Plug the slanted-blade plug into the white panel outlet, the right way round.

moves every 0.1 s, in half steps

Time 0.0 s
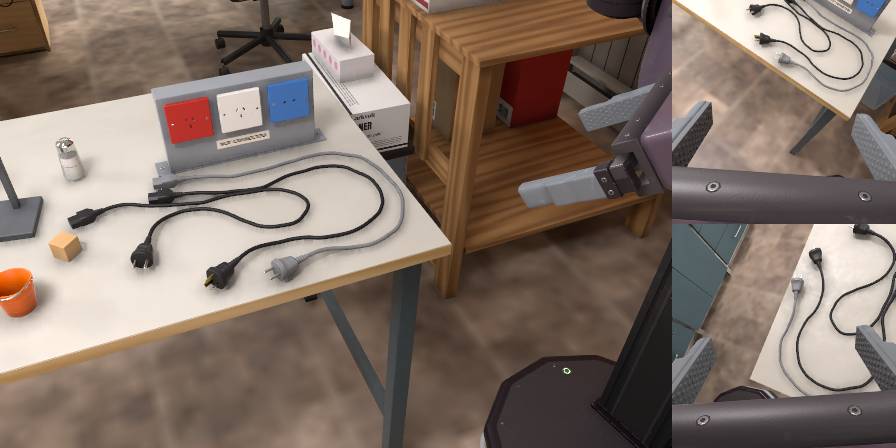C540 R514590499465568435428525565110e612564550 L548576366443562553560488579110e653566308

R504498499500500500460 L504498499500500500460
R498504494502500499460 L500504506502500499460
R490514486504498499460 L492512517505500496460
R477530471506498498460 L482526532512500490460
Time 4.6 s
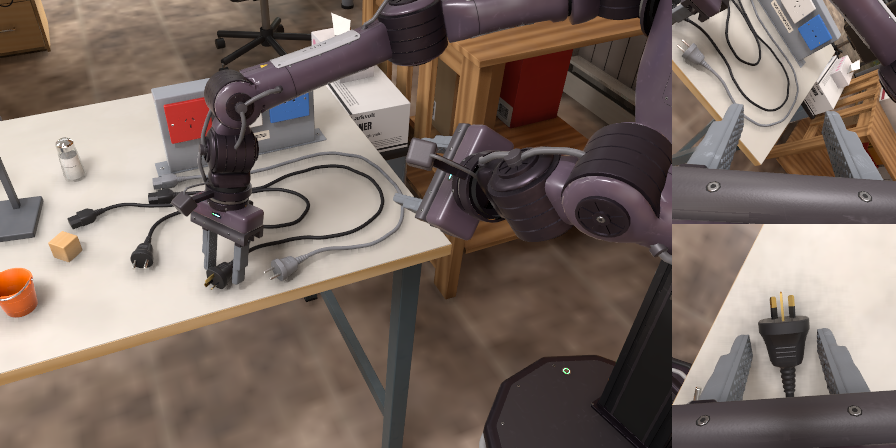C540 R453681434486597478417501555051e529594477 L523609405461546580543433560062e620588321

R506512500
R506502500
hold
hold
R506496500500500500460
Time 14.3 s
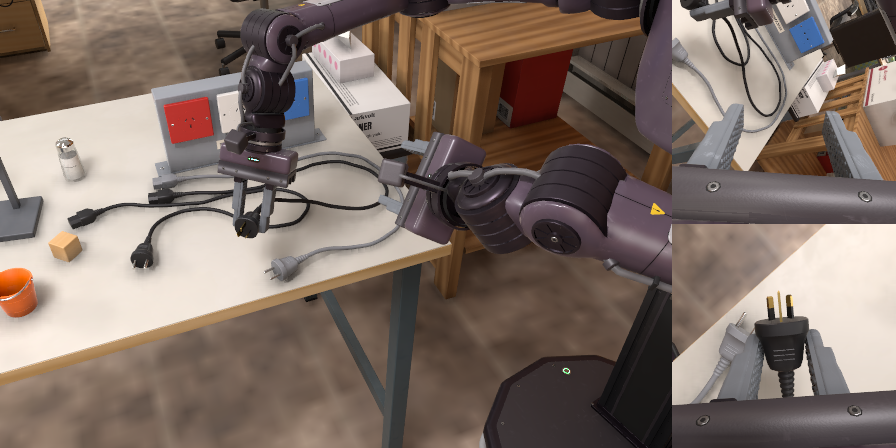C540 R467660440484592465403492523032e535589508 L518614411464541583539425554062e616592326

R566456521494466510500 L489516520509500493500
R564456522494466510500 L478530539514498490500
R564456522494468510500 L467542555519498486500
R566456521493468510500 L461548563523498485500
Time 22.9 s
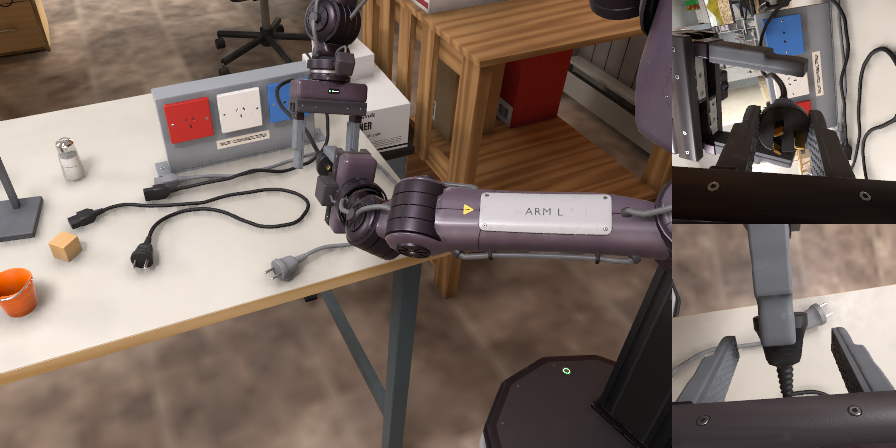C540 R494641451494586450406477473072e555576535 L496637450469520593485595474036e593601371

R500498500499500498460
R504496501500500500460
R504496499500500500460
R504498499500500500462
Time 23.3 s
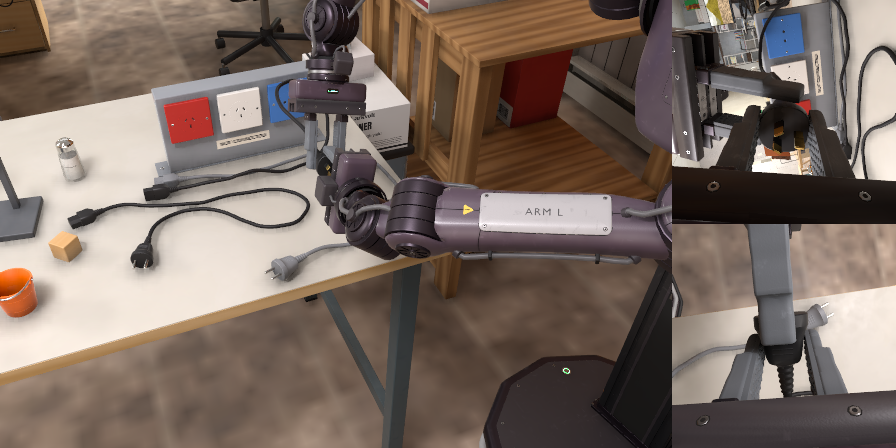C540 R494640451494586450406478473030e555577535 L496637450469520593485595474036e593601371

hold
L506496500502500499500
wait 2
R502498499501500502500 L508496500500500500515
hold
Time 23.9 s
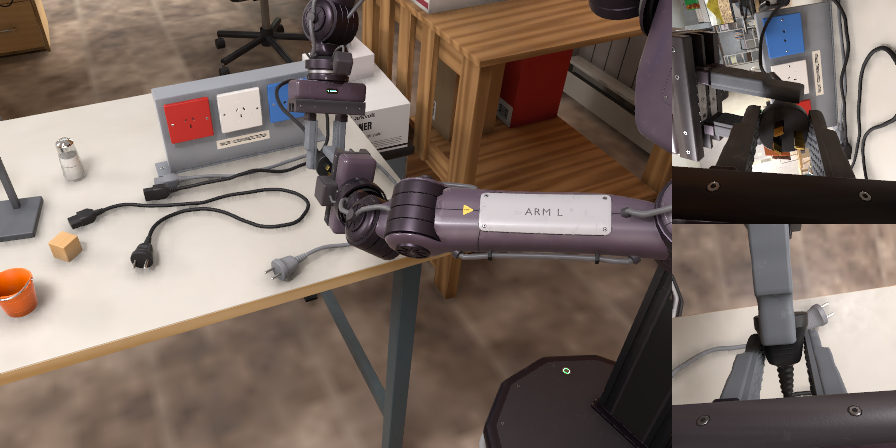C540 R494640451495586450406478473030e555577535 L496637450468520593485595474036e593601371

hold
hold
hold
hold
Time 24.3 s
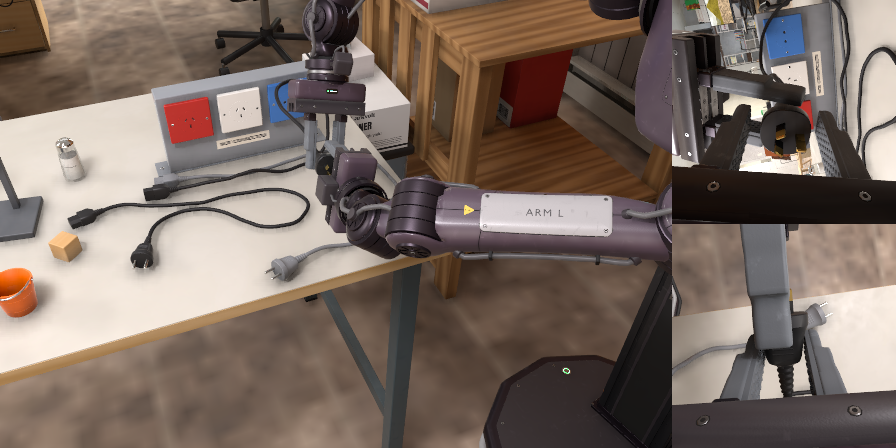C540 R494641451494586450406478473030e555577535 L496637451469520593485595474051e593602371

L508496492500500500509
L513494478
R500502500500504500500 L519488457
R493510504498510501500 L529484432
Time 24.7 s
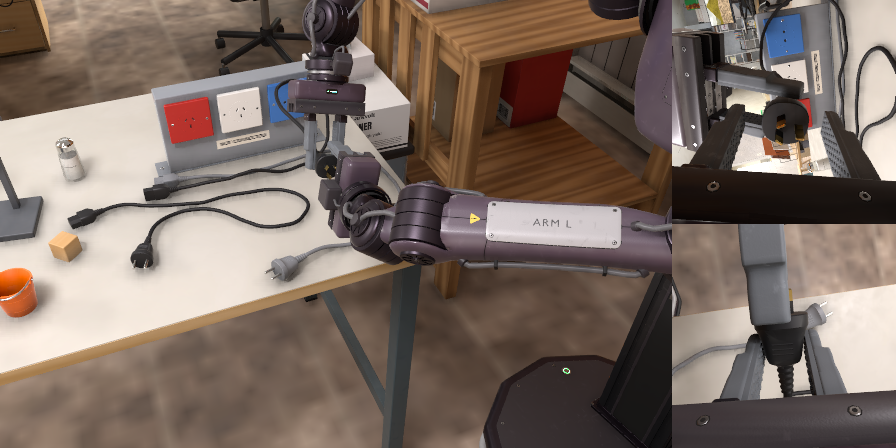C540 R494641451494586450406478474030e555577535 L497636446469520593485595474060e595603365

R482522509499518502500 L537480417
R473536514497526503500 L544480413
R466544518495534504500 L554478417
R460548521493538504500 L560480419
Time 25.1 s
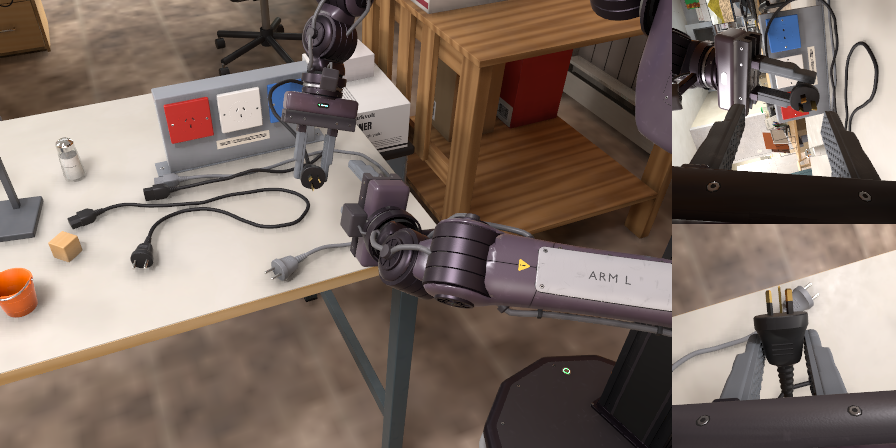C540 R487649454483585450403476493030e556576536 L506632427468520593485595474060e604608347

R458550522495538504500 L563480422
R458550522495538504500 L565480422
R460548521495538505500 L563482422
R460542521495538505500 L562484425e556496447
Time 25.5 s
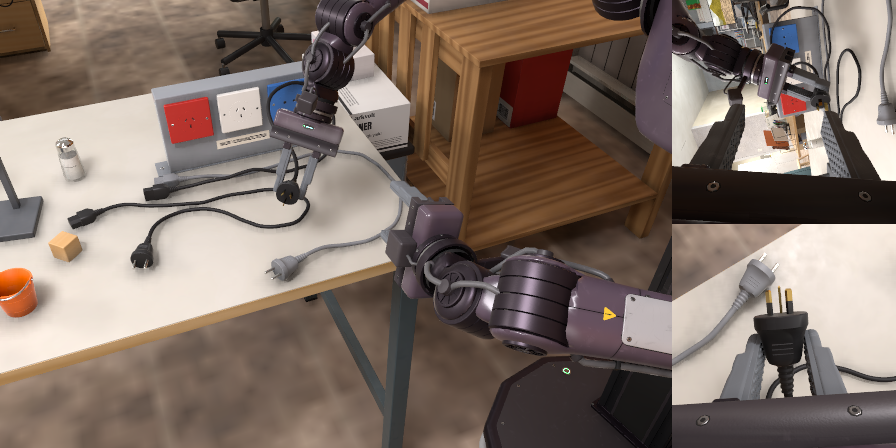C540 R479659458469583453405475518030e556578536 L518628412468520593485595474060e618611333

R460532521493538504500 L551484438e546492458
R465522522493538504500 L536488457e527494476
R467512524495538504500 L523492477e513496488
R468508526495538504500 Le503494495
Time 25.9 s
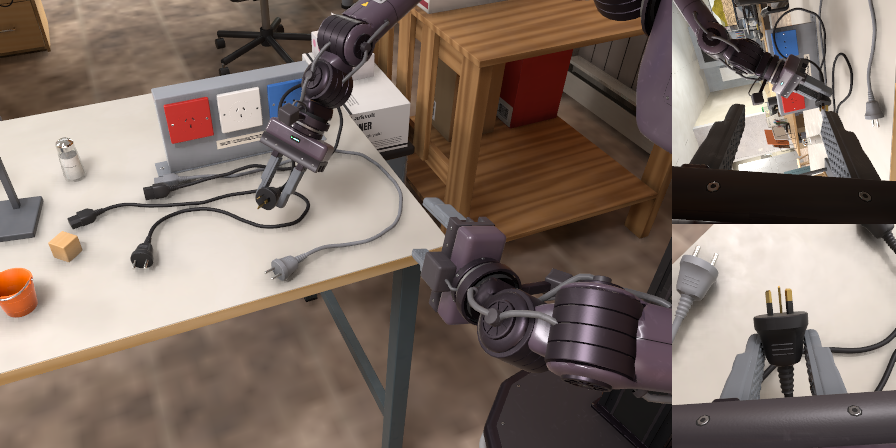C540 R469666464453579462416474548030e555580535 L527626400468520593485595474060e627610326

R468506526495538504500
R467506524495538504500
R469506523495538504500
R471504523495538504500
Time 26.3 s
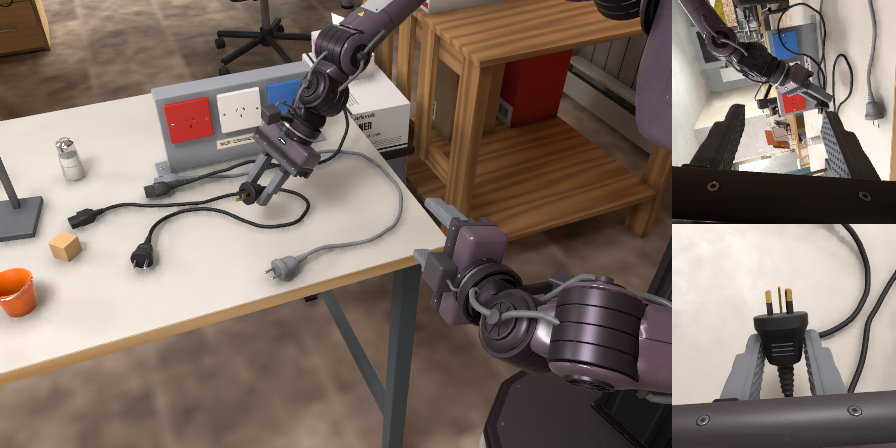C540 R461668469442577474435474571030e554582534 L528626399469520593485595474060e627610325

R473502524495538505500
R478498525495538505500
R480494524495538504500
R480494526495538504500
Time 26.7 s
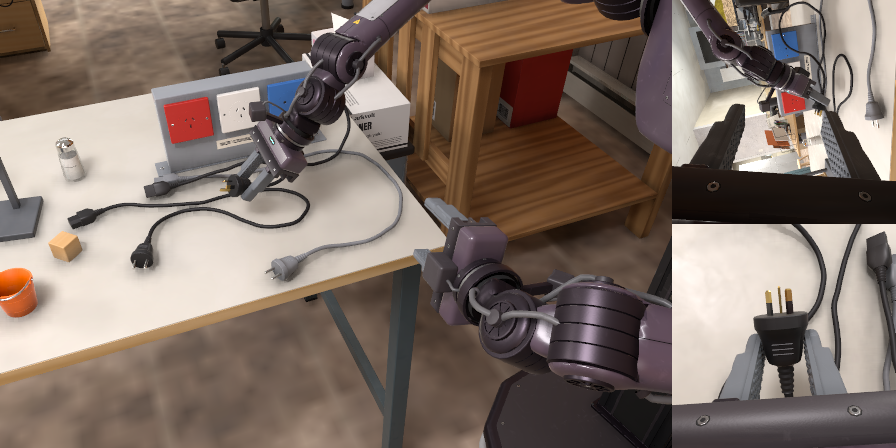C540 R456668475434574489459476588030e552584532 L528626399469520593485595474060e627610325

R482492526495538504500
R484494525495538504500
R482492526495538504500
R484492525495536504500
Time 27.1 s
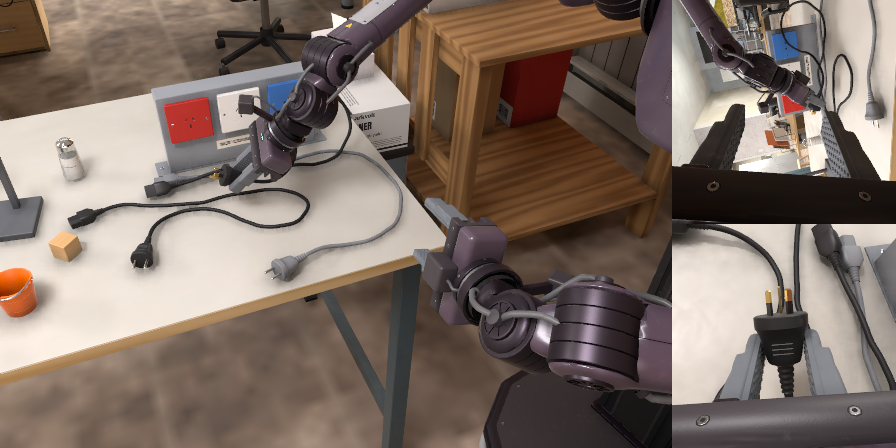C540 R452668480432573504483479596030e549587529 L528626399469520593485595474060e627610325

R489492526495538504500
R494492524495538504500e481512476
R499490525495538504500
R499488527495538504500
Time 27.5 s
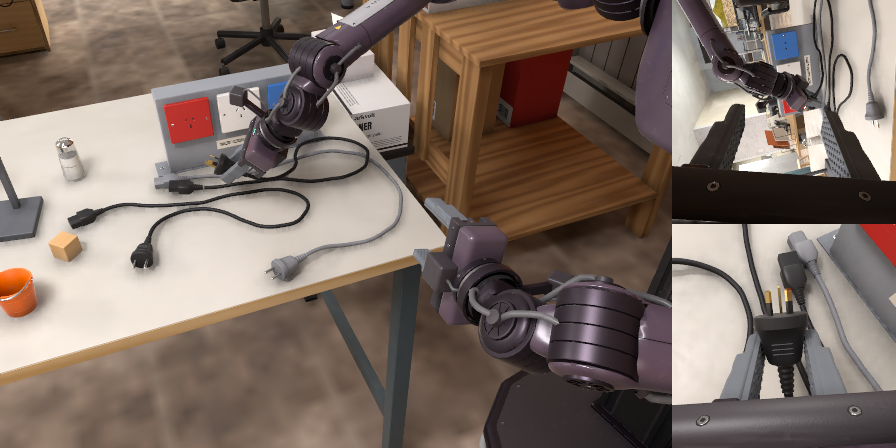C540 R449666486433571522515484598030e546589525 L528626399469520593485595474060e627610325

R501490527495538504500
R503490526495538504500
R503490524494538502500
R503488526494538502500
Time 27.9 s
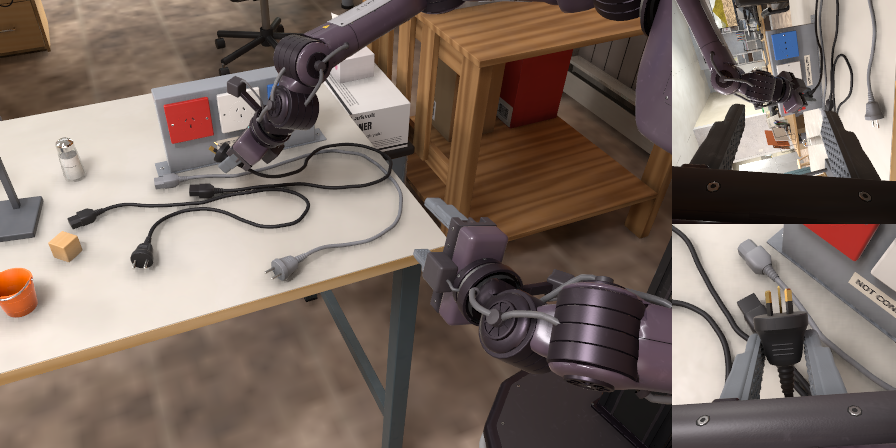C540 R448665492441571537542489590030e543593520 L528626399469520593485595474060e627610325

R507486525497538503500
R513482525497538503500
R517476524495538504500
R518472526495538504500 L504498499
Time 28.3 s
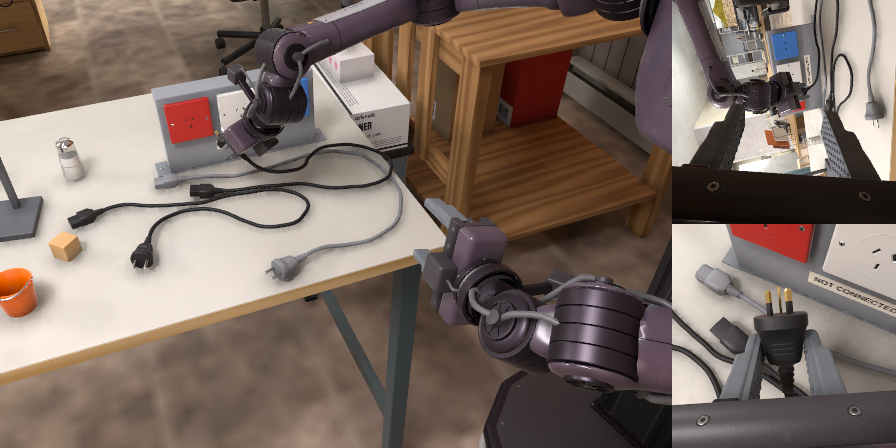C540 R450662497450572548563493577030e540595514 L527626399469520593485595474060e627610325

R516476520497532503500
R511484511498520501500
R510490506498512501500
R508490506499510502500
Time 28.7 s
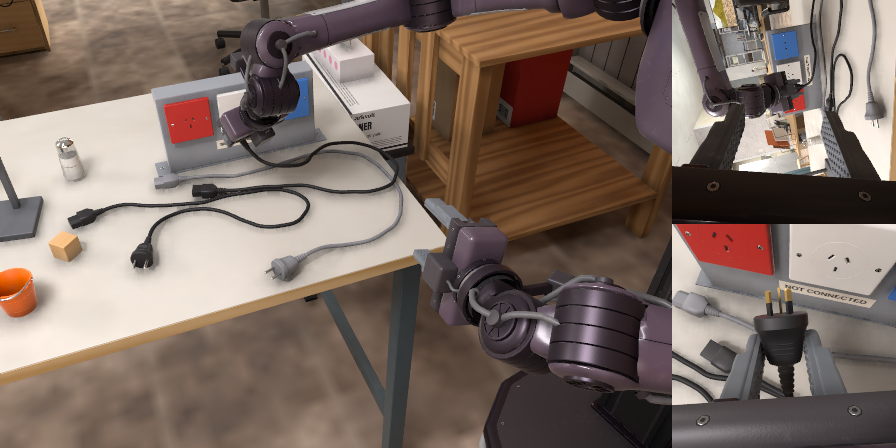C540 R452658501460573556578496562030e538596510 L527626399469520593485595474060e627610325

R508490506499510502500
R507492502498508501500e489490484
R504492493498506501500e482470480
R506490498498508501500e478448479
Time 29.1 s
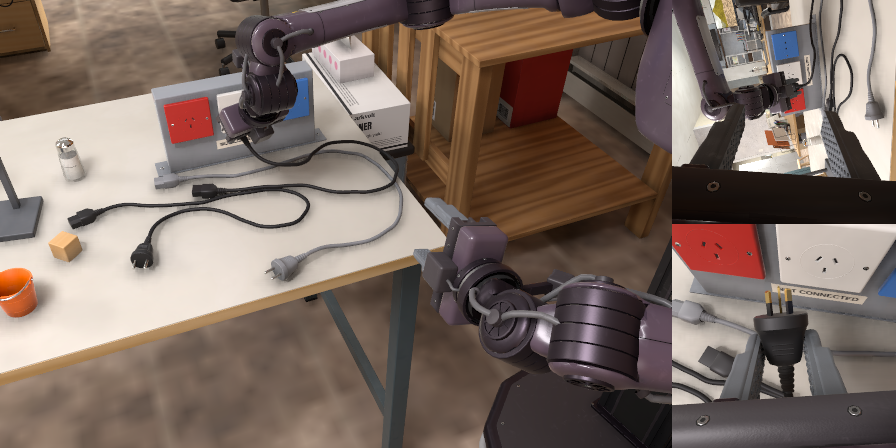C540 R453657502462573557581497558030e536593508 L528626399469520593485595474060e627610325

R511490509498512501500e478438479
R512488513498516501500e478438473
R513484517498518501500e481446470
R513484515498518501500e483454469
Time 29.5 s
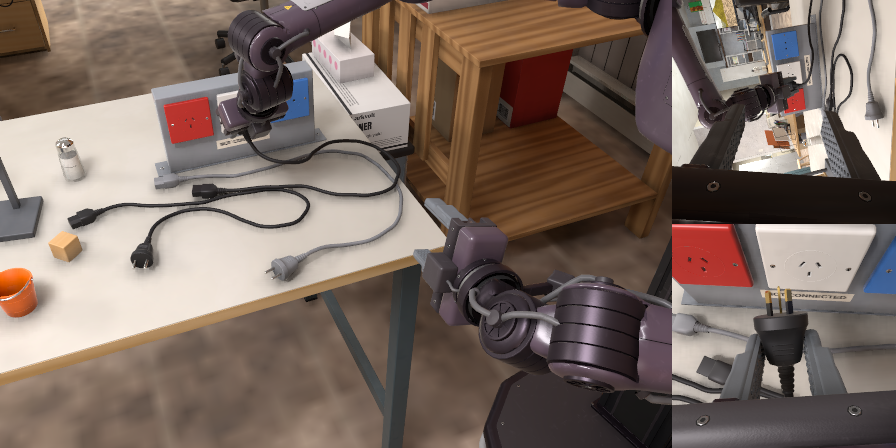C540 R454655504468574559587499549030e532580505 L528626399469520593485595474060e627610325

R513484515498518501500e488468470
R511484511499516502500e490476472 Le495498504
R511488509501512502500e489482476
R507492504500508500500e492492477
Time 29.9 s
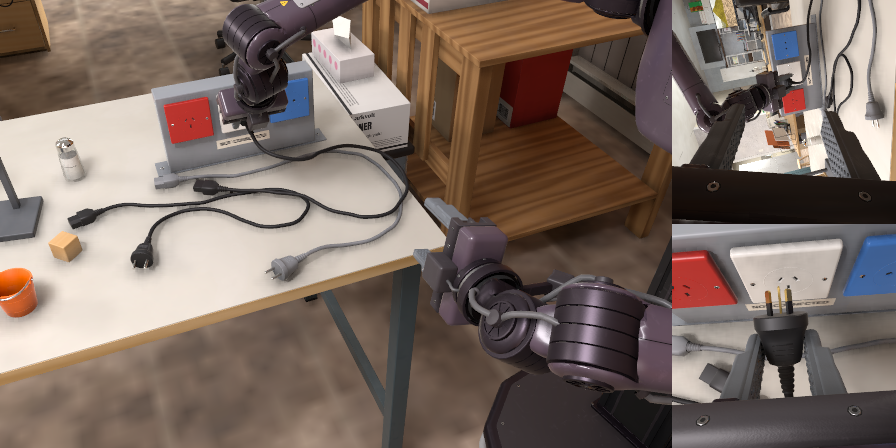C540 R456652507474574562592500538030e531573501 L527626399469520593485595474060e627610326

hold
R504498499500500500500
hold
hold
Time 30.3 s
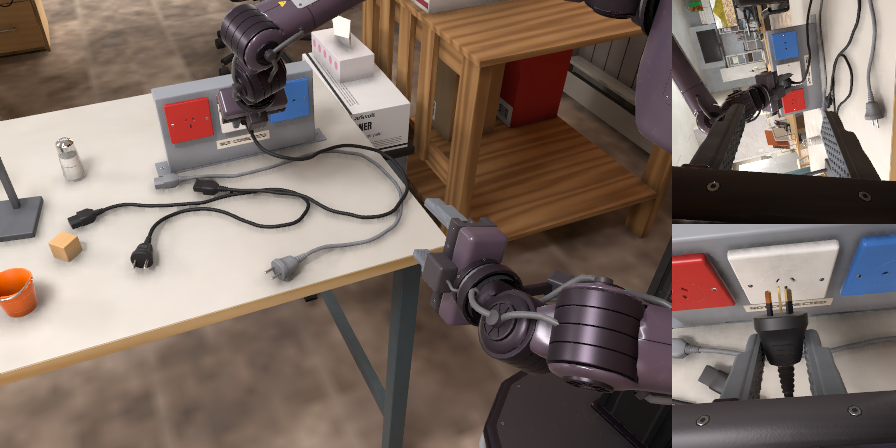C540 R456652507475574562593500537030e531573500 L528626399469520593485595474060e627610326

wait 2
R504496499 L502500499
hold
L502498499
hold
L504498499
hold
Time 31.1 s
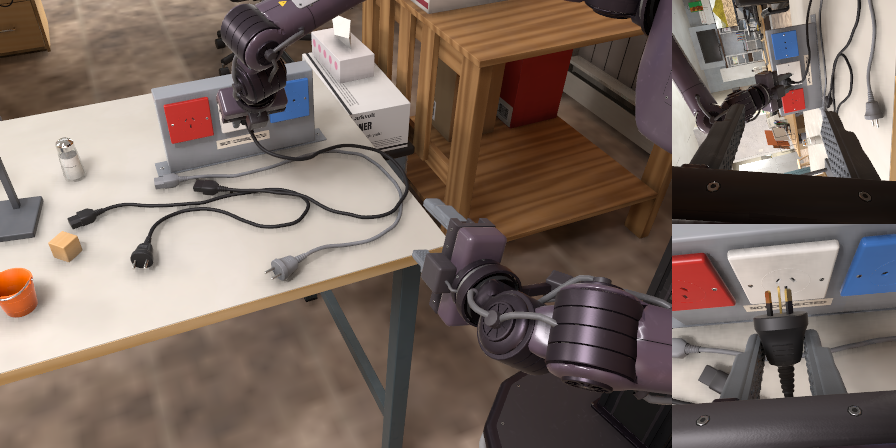C540 R456652507475574562593500537030e531573500 L527626399469520593485595474060e627610326

R504498501496500499500
R504502501491500498500
R503506503484500496500
R504510505477500492500
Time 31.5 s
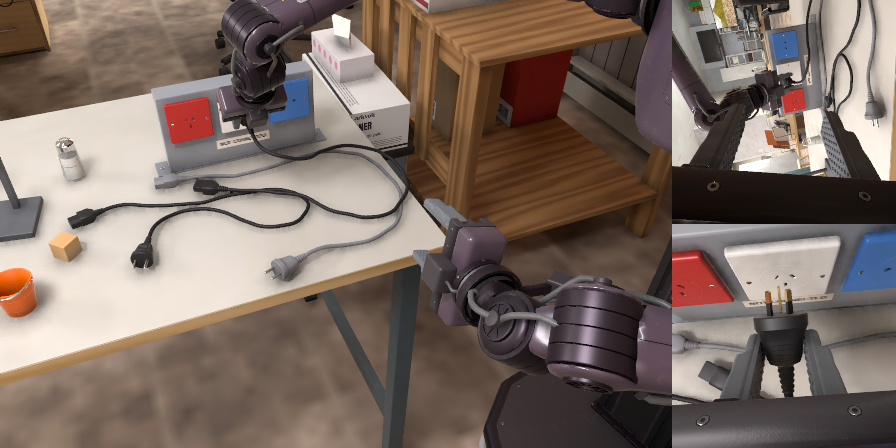C540 R456653507476579557593501537030e532573503 L527626399469520593485595474060e627610326

R502514508470502490500
R502516508468502488500
R502514508468500490500
R502510506471500492500
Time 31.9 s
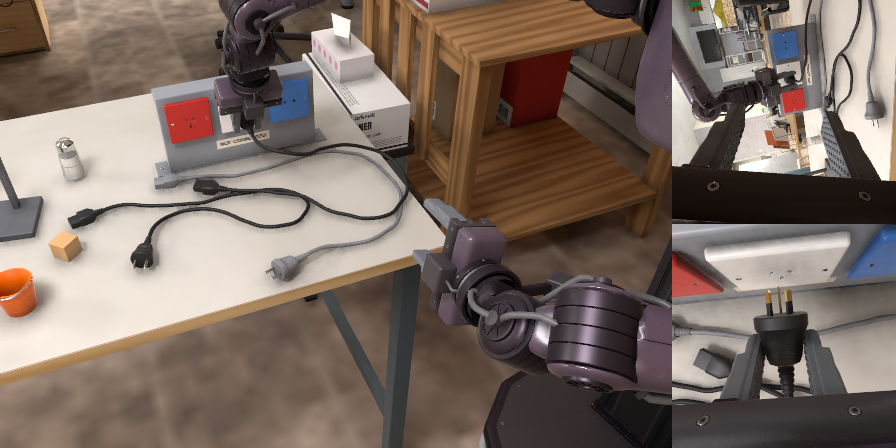C540 R456657508483590540593501536030e534574508 L527626399469520593485595474060e627610326

R503506503477500492500
R504504501484500496500
R504502499491500498500
hold
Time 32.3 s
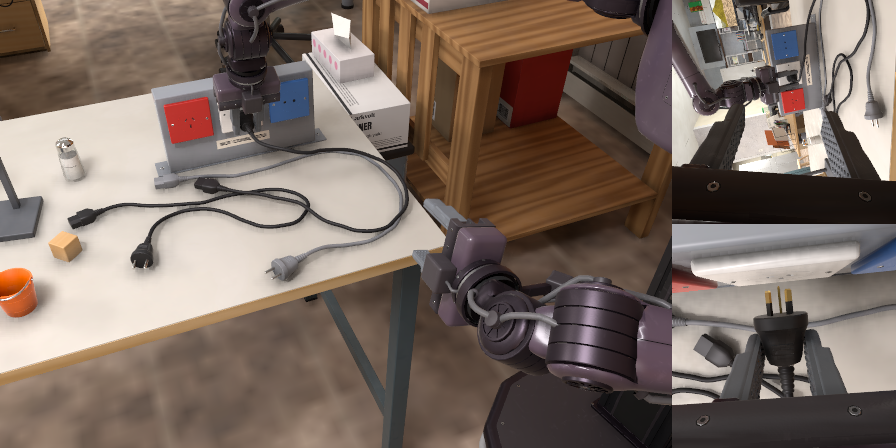C540 R456659509488596525593503536030e534574509 L527626399469520593485595474060e627610326

hold
R504496501
hold
R505496505500502500500
R505496509499502498500
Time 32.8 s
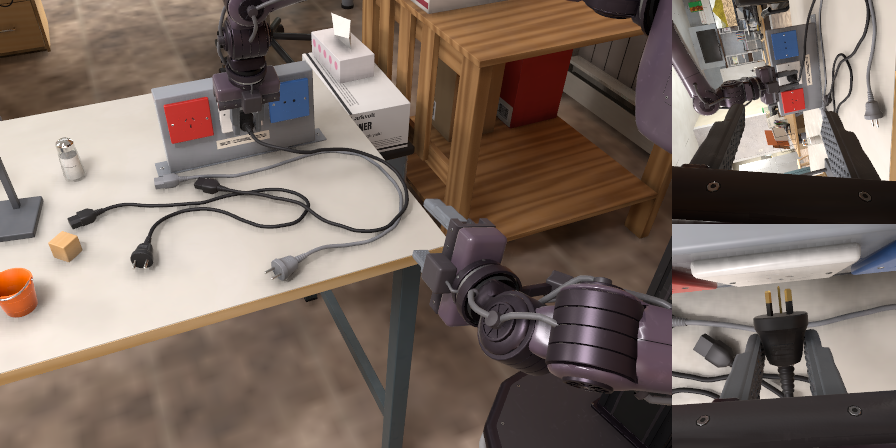C540 R456659510488596525593502536030e534574509 L527626399469520593485595474060e627610326

R501496512
R499496513
R500496515502500501500
R498496515
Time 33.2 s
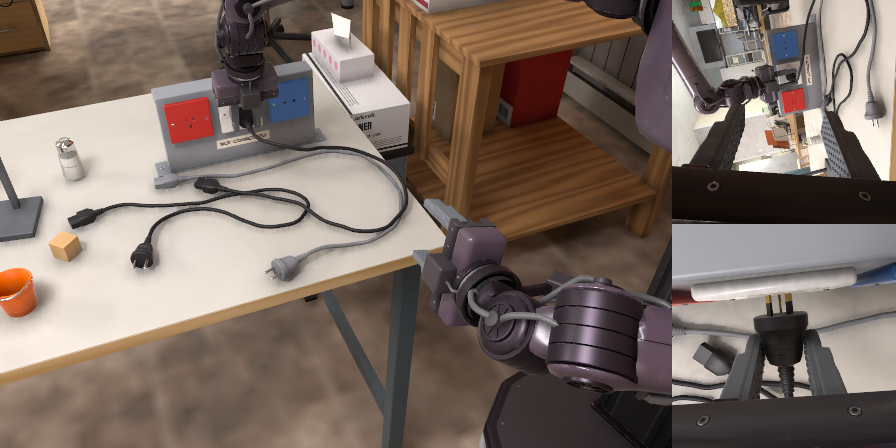C540 R455659512489596525593502536030e534575508 L527626399469520593485595474060e627610326

R495496520
R494496524505500503500
R493498527
R492498529
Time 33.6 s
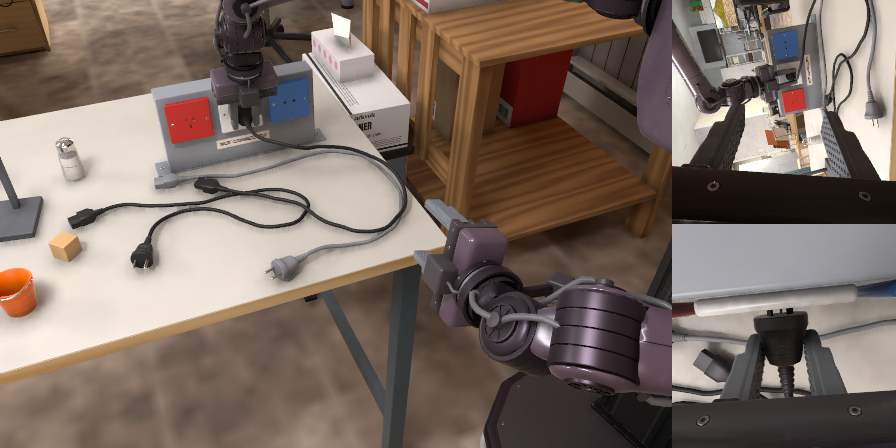C540 R454659514489596525593501536030e533575506 L528626399469520593485595474060e627610326

R490498532 L502500501
R489498536507500504500 L499500504
R491498534
R492498529
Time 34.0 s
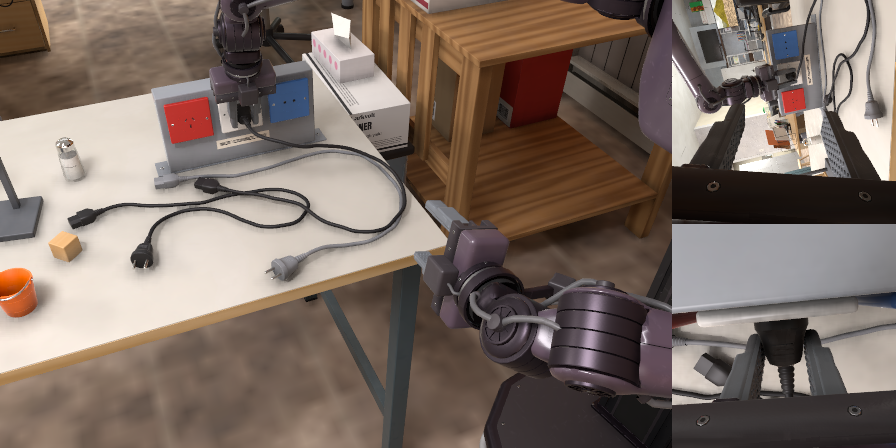C540 R454659515489596525593501536030e532576505 L528626398469520593485596475060e626610326

R495498520505502503500
R499496511501502504500
R501498502501500502500
R503498495499500502500 L504498501
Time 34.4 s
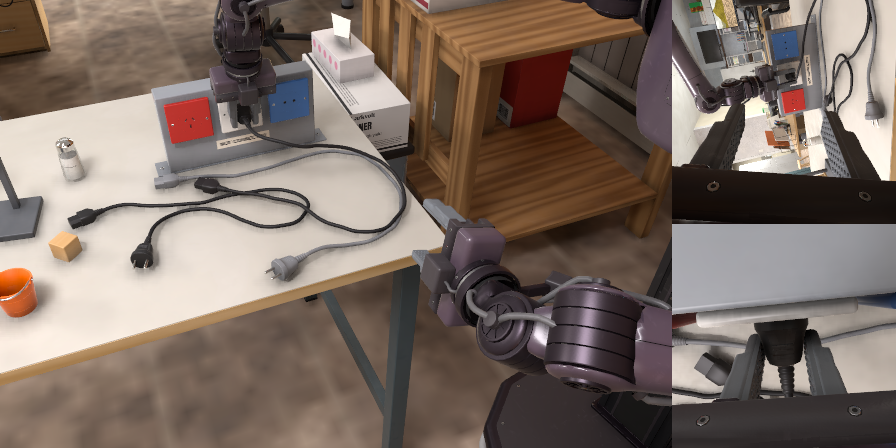C540 R454659515489596525593501536030e533575506 L527626399469520593485595474060e626610326

hold
R503498495
R503498495500500500500
hold
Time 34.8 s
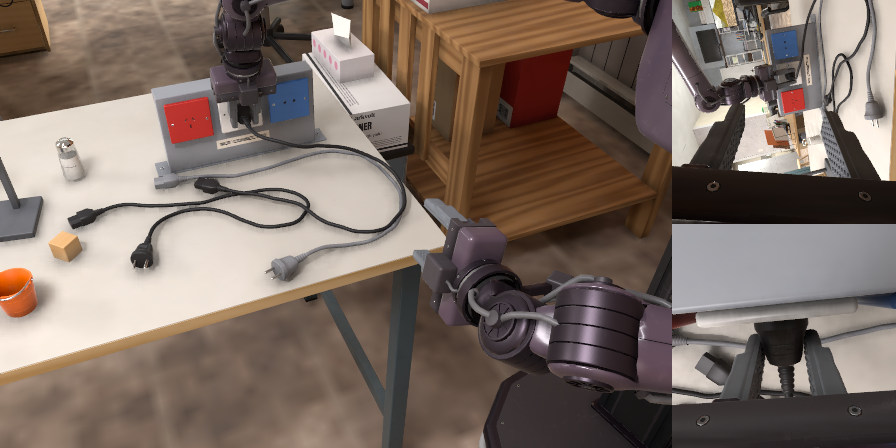C540 R454659515489596525593502536030e533575507 L527626399469520593485595474060e627610326

R502498493
R502498493500500500517
R502498493
R502498493
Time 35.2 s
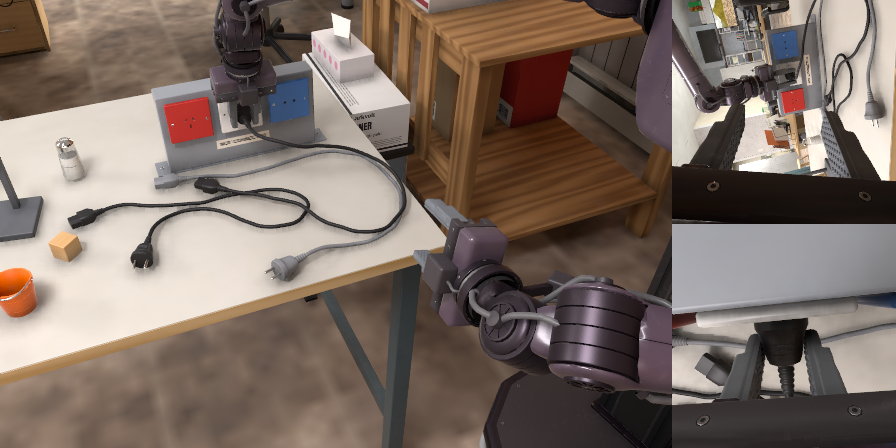C540 R454659515489596525593502536030e533575506 L528626399469520593485595474060e627610326

R502498493
R503498495 L502498501
hold
R506496500500500500513
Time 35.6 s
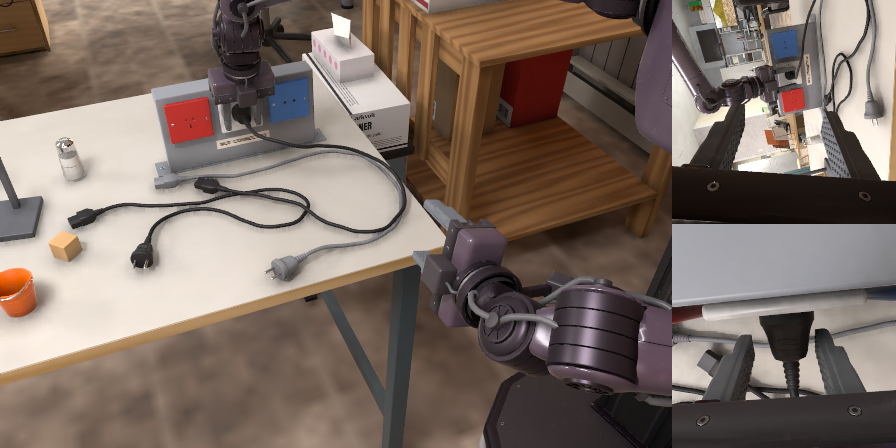C540 R453659514489596525593502536054e533575506 L527626399469520593485595474060e627610326

R508486498 L504498501
R509474495
R511458487502500501500
R513444480507500504500
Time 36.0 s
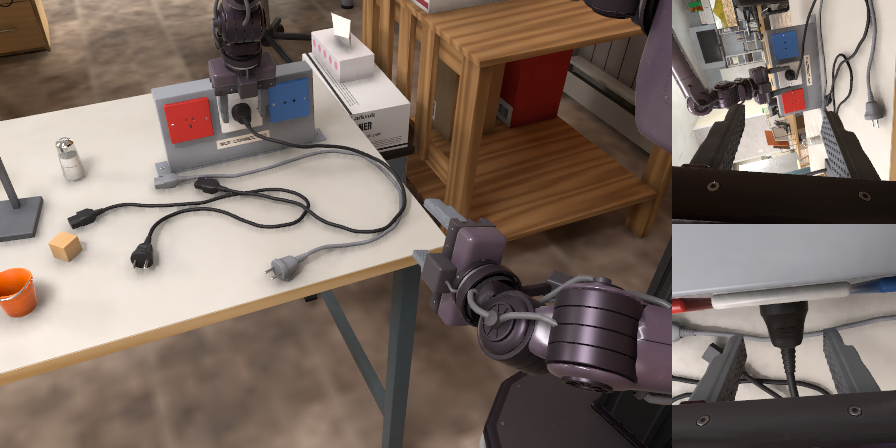C540 R454654513488596525593502536060e534573508 L527626399469520593485595474060e627610326

R515440473514500506500 L504498499
R516440469521502507500e499466488
R516446467523502508500e493450473
R514454469524500510500e493444469
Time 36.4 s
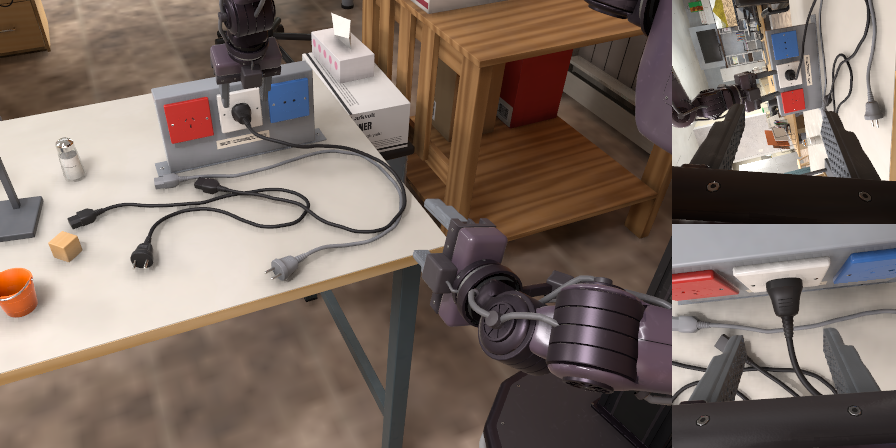C540 R457640506482590540593502536060e535565508 L527626399469520593485595474060e627610326

R513466478519500507500e495454468
R511478489511502503500e494474471
R508488498506502500500
hold
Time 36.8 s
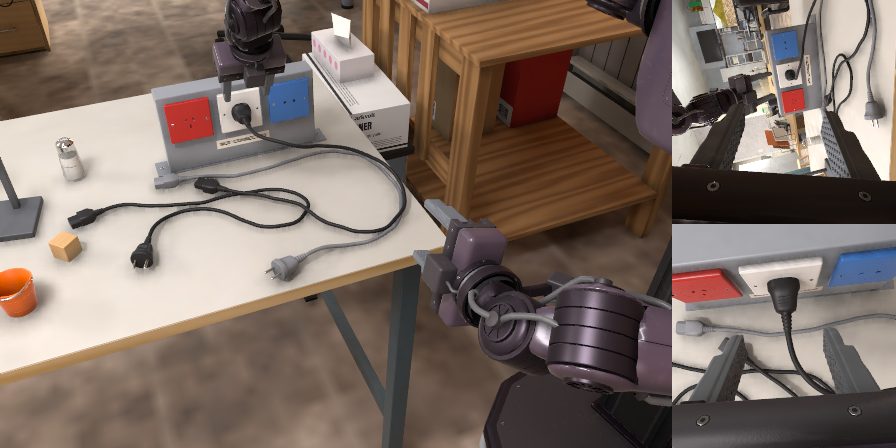C540 R458637504481586547593502535060e534558505 L527626399469520593485595474060e627610326

hold
hold
hold
hold
R503498497
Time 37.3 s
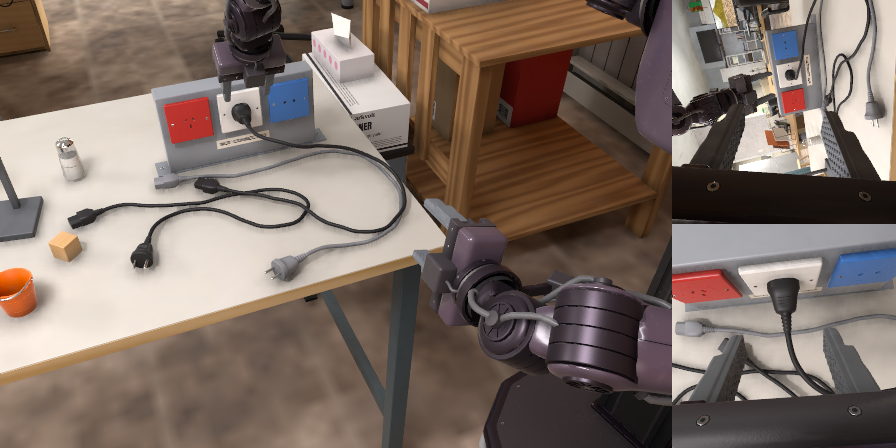C540 R458637504481586547593501536060e534558504 L527626399469520593485595474060e627610326

hold
hold
hold
hold
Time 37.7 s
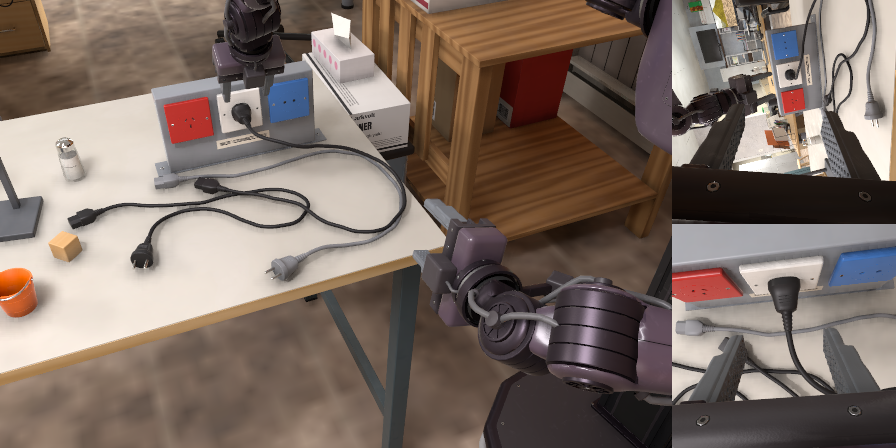C540 R458637503481586547593501536060e534558504 L527626399469520593485595474060e627610326

hold
hold
R504498499
hold
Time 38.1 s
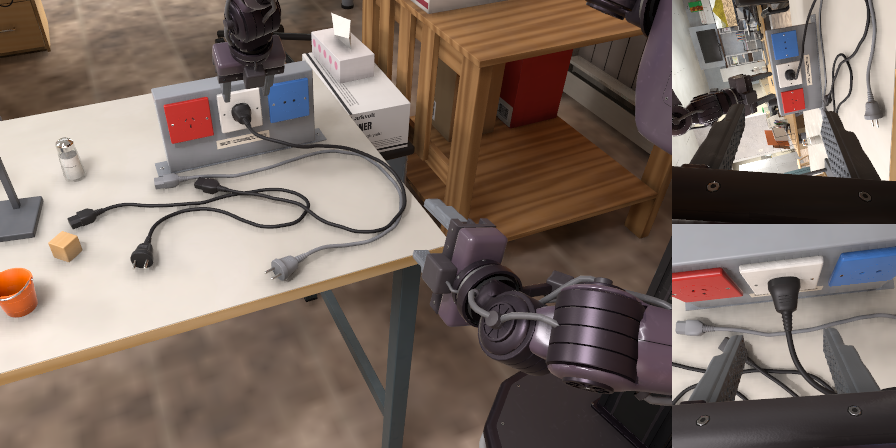C540 R458637503481586547593501536060e534558504 L527626399469520593485595474060e627610326

done
